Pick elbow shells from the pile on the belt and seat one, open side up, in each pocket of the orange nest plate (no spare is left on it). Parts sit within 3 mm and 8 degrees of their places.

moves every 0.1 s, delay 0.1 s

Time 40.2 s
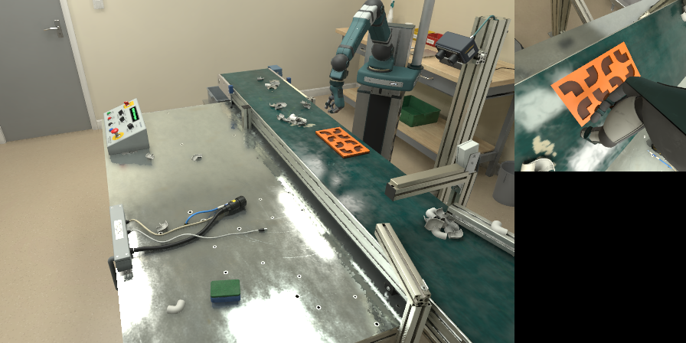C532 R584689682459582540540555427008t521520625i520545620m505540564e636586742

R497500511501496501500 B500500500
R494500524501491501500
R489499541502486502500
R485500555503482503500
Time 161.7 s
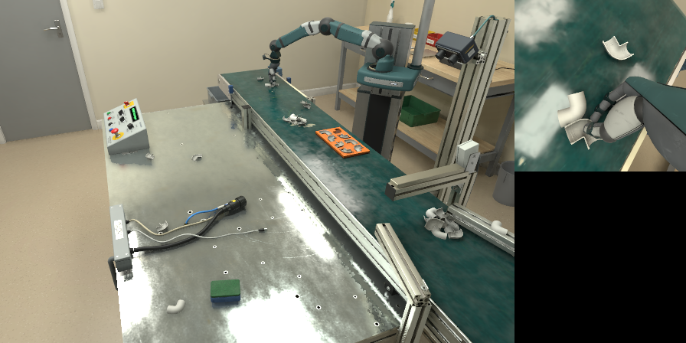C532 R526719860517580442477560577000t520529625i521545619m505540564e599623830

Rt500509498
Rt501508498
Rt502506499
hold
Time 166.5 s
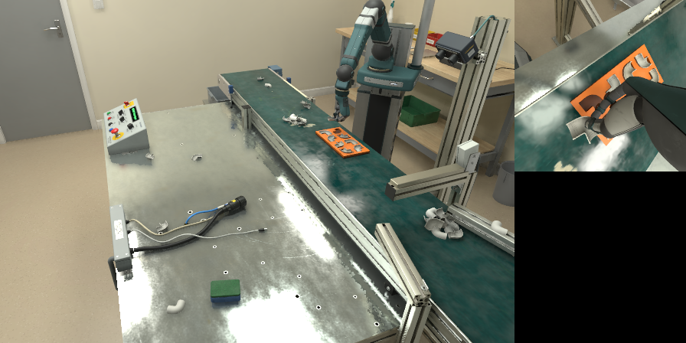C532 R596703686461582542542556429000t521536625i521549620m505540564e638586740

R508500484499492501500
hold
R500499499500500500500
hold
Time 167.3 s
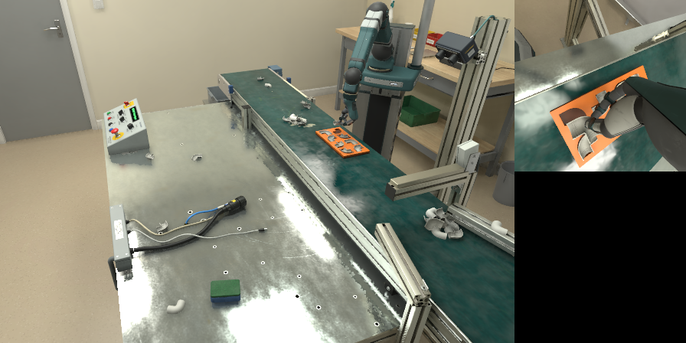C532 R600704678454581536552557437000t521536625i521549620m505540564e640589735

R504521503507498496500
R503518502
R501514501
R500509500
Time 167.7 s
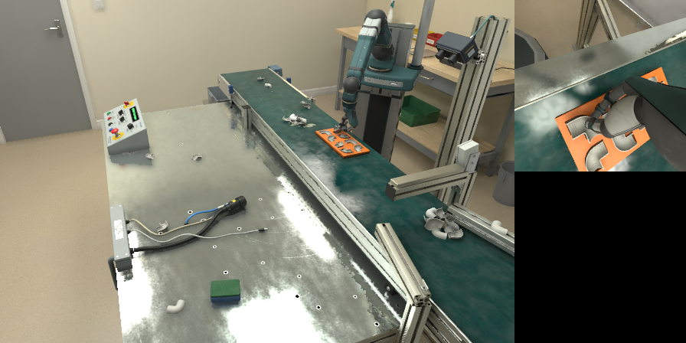C532 R602712679457580542557560444000t521536625i521549620m505540564e638596730

R500506500
hold
Rt501503499
Rt502503499
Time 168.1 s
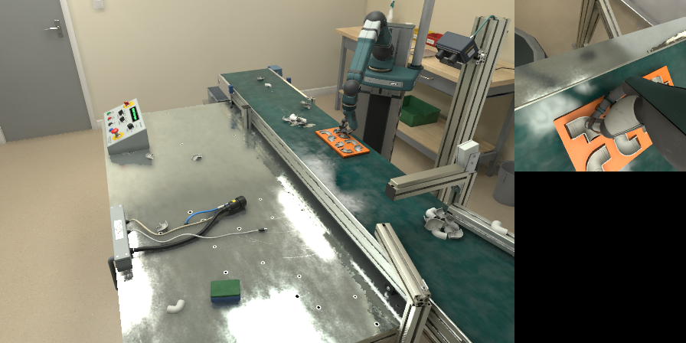C532 R602715679457580542557560444000t521536625i521548620m505540564e637598729

hold
Rt501496500i500497500
hold
Rt500497499
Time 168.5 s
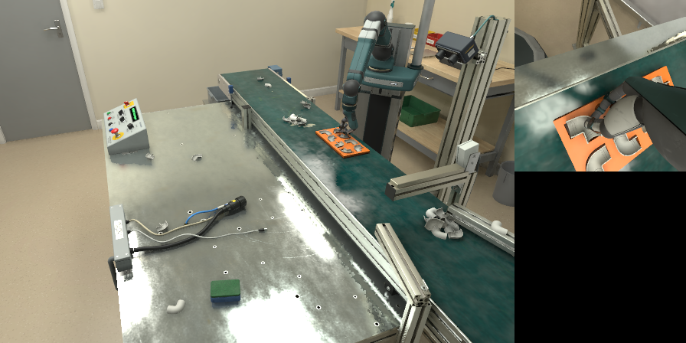C532 R602715679457580542557560444000t522535625i521548620m505540564e637598729

Rt500497499i500497499
Rt499497500i500497499
Rt498494500i500497498
Rt496491501
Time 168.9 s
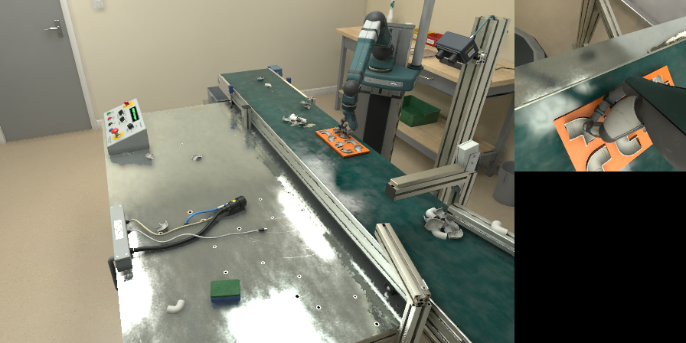C532 R602715679457580542557560444000t522530624i521544620m505540564e637598729

Rt497491501i500500499
Rt499496500i500502501
Rt500501500
Ri500502501
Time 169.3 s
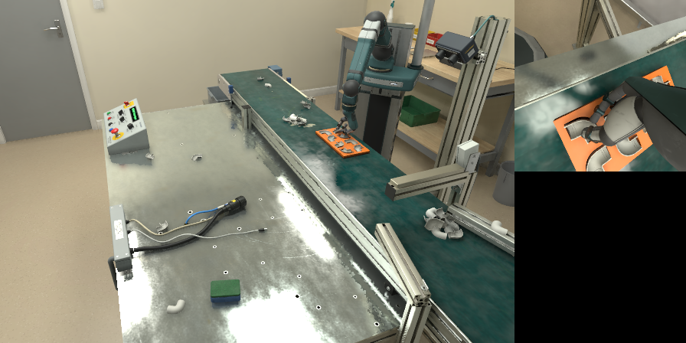C532 R602715679457580542557560444006t519521625i521543618m505540564e637598729

hold
hold
Rt499501500
hold
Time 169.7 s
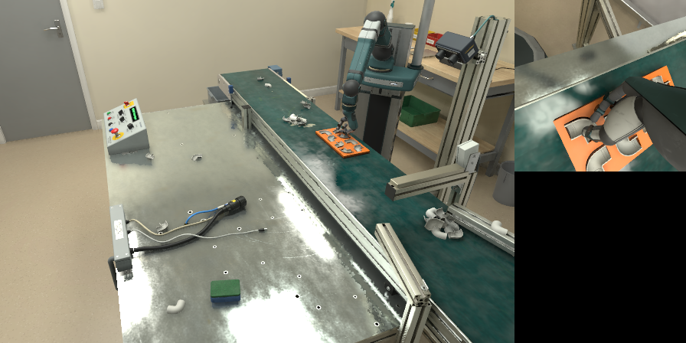C532 R602715679457580542557560444005t519523625i521545619m505540564e637598729

R502499499
R503497498500499500500
R502490498
R499484500
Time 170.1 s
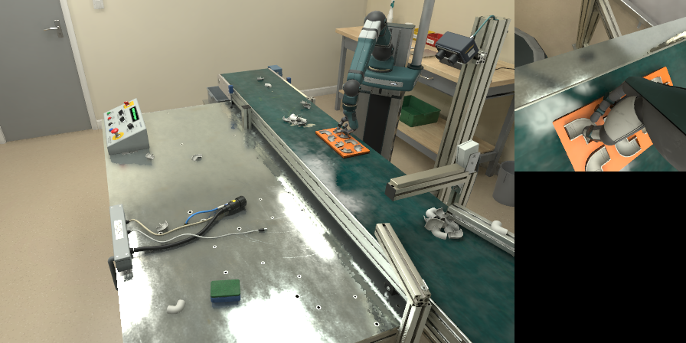C532 R602714679457580542557560444004t518524625i521545619m505540564e638597729

R495487505
R490496510
R485502513
R484504513501500500500
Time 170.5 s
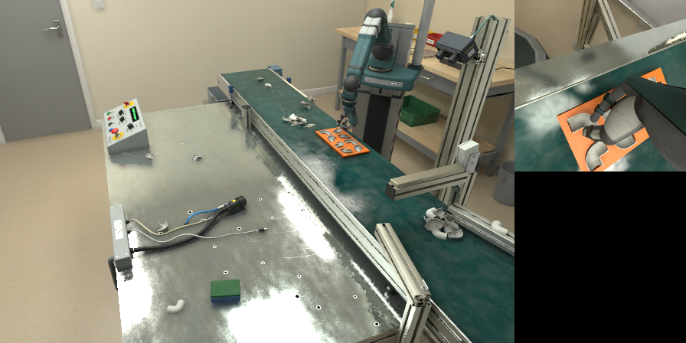C532 R601710680457580542557560444004t518524625i521545619m505540564e638595732

R490504509
R497505503
R499508501500500500500
R499510501
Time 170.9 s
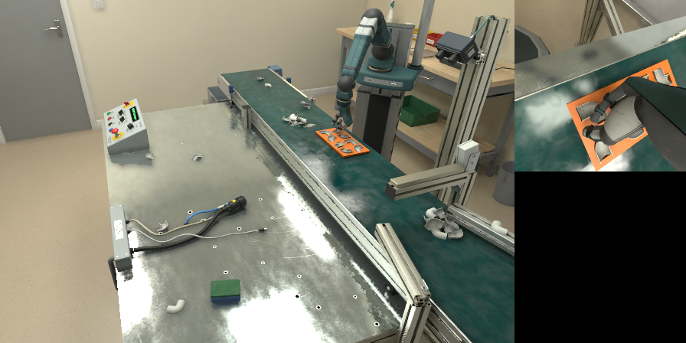C532 R596712684457580542557560444004t518524625i521545619m505540564e635595733

R498509501500501500500
R498506501
R497504501
R497500500i500503502
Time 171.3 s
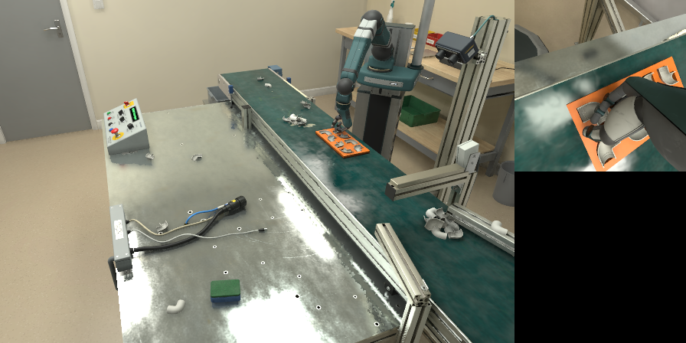C532 R596715684457580542557560444002t518524625i520542617m505540564e634597732

R498489498499500501500
R497478493497500502500
R494474482493499504500
R492478475491499506500
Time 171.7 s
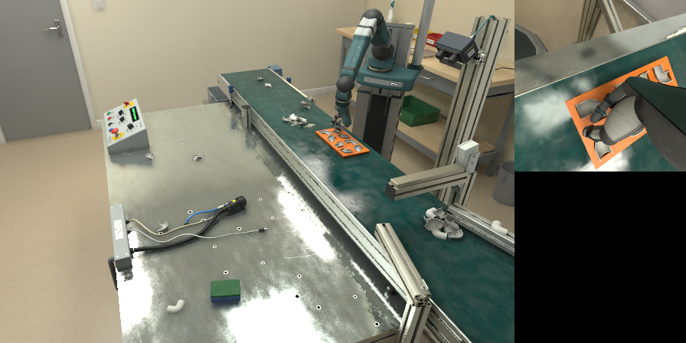C532 R595711683456580541556560443003t518524625i520544619m505540564e635595733

R494488482494499504500
R497495493
hold
hold
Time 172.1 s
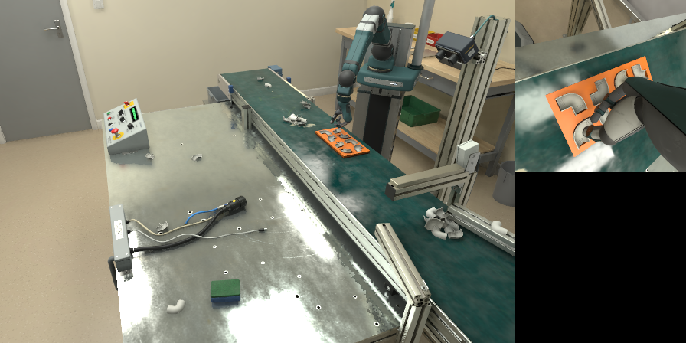C532 R592705676452581534554558439003t518524625i520544619m505540564e636593734

R497494495499500501500
R494485488
R490473479498499501500
R487464473497499502500
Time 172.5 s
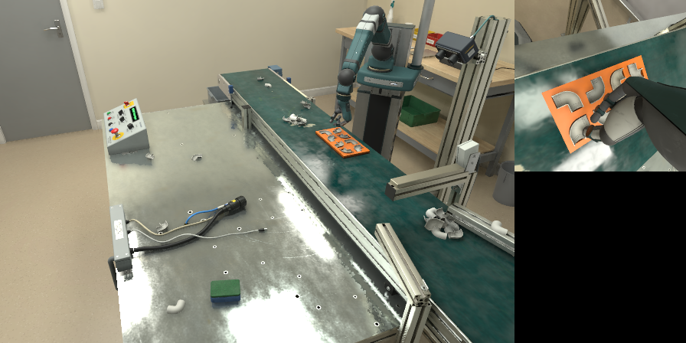C532 R591702673451581533554557438003t518524625i520544619m505540564e636593734

R485459469496499502500
R485460469496500502500
R488469475497500502500
R491479483
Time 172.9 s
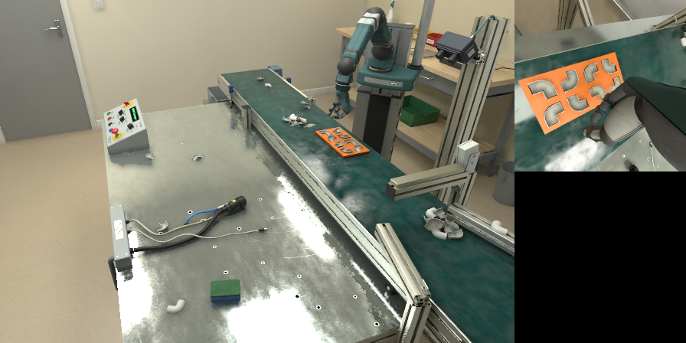C532 R585686661449581529553556436003t518524625i520544619m505540564e637594733

R495489492
hold
hold
hold
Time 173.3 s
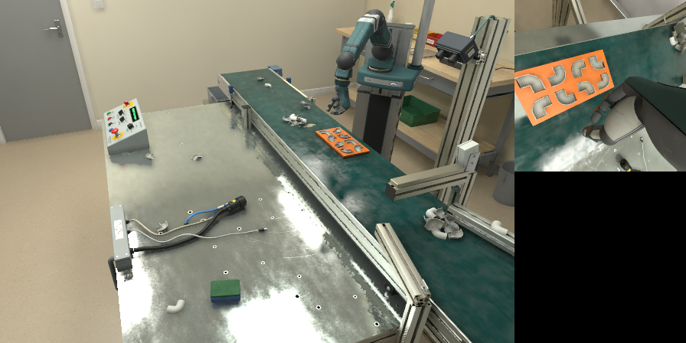C532 R583681657448581527552556435003t518524625i520544619m505540564e636596731

hold
hold
hold
hold
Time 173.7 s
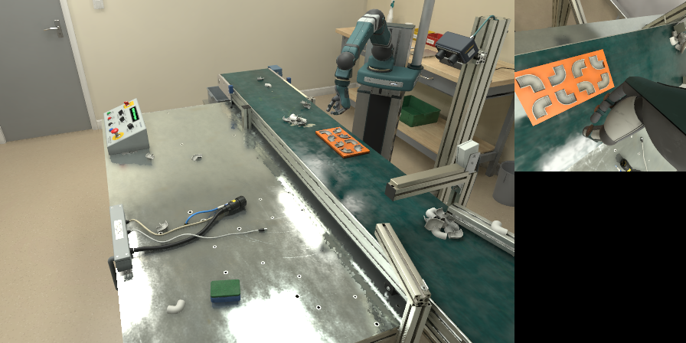C532 R583681657448581527552556435003t518524625i520544619m505540564e636596732

hold
hold
hold
hold
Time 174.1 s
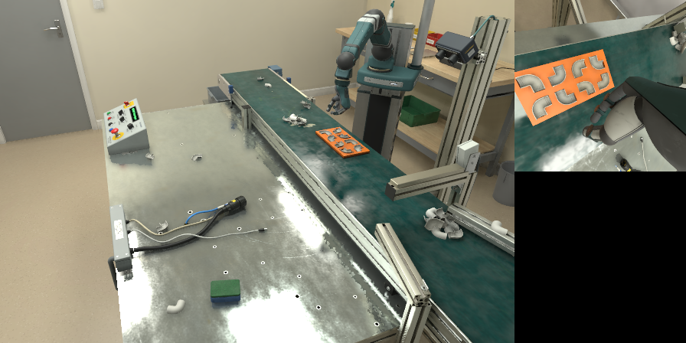C532 R583681657448581527552556435003t518524625i520544619m505540564e636596732

done
